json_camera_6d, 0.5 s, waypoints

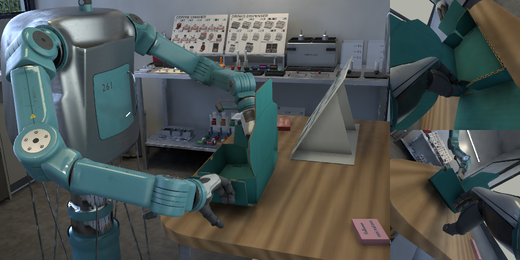R 64 183 1021, 49 68 55, 28 -71 64, 50, tips 15 15 124, 21 79 125, 4 80 125. L 185 75 1324, 28 91 29, -3 -30 95, 0, tips 15 -39 124, 19 -50 126, 4 -52 125. Base. Camera 539, -5 -95 -31
{"right": {"position": [0.064, 0.183, 1.021], "rotation": [-0.827, 0.158, 0.539, 0.282, -0.713, 0.642], "gripper": 0.050, "thumb": [0.015, 0.015, 0.124], "index": [0.021, 0.079, 0.125], "middle": [0.004, 0.080, 0.125]}, "left": {"position": [0.185, 0.075, 1.324], "rotation": [-0.959, 0.277, 0.060, -0.027, -0.299, 0.954], "gripper": 0.000, "thumb": [0.015, -0.039, 0.124], "index": [0.019, -0.050, 0.126], "middle": [0.004, -0.052, 0.125]}, "base": [0.000, 0.000, 0.000]}

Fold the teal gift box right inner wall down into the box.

{"right": {"position": [0.079, 0.151, 1.060], "rotation": [-0.810, 0.095, 0.579, 0.231, -0.856, 0.464], "gripper": 0.050, "thumb": [0.015, 0.014, 0.124], "index": [0.021, 0.079, 0.125], "middle": [0.004, 0.079, 0.125]}, "left": {"position": [0.185, 0.082, 1.328], "rotation": [-0.961, 0.272, 0.058, -0.030, -0.308, 0.951], "gripper": 0.000, "thumb": [0.023, -0.059, 0.115], "index": [0.019, -0.038, 0.121], "middle": [0.005, -0.046, 0.122]}, "base": [0.000, 0.000, 0.000]}
